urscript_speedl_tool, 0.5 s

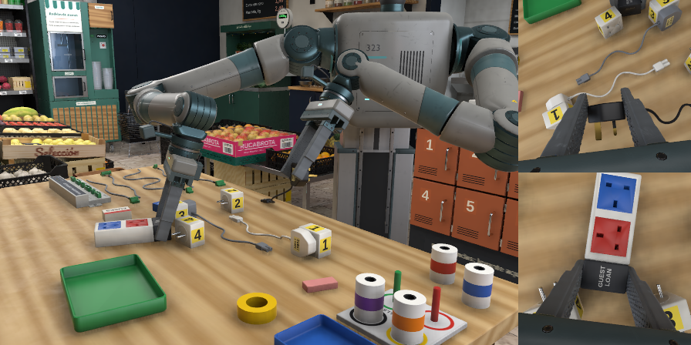R -207 347 933, -30 95 -9, -27 0 96, 56. L 72 229 963, -51 80 -31, -36 13 92, 47. Camera 364, 0 23 97, 100 0 0

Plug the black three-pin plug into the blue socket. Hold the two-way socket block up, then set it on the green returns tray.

speedl(in_tool([0.023, -0.003, -0.061, -0.05, -0.11, 0.08]), a=5) # right
rq_move(165) # right
speedl(in_tool([0.015, -0.001, -0.014, 0.02, 0.04, 0.04]), a=5) # left
rq_move(181) # left
